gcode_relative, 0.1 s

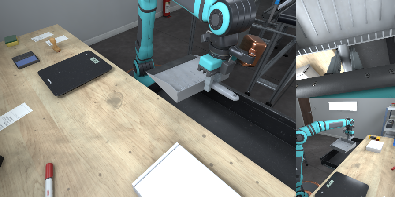R 318 675 1014, 1 0 -100, -98 20 -1, 22. Camera 755 870 1407, -45 -54 -71, -74 67 -5

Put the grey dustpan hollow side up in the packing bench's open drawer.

G91 G1 X-15.1 Y6.8 Z-11.6 A0.0 B0.1 C3.0 S0.4
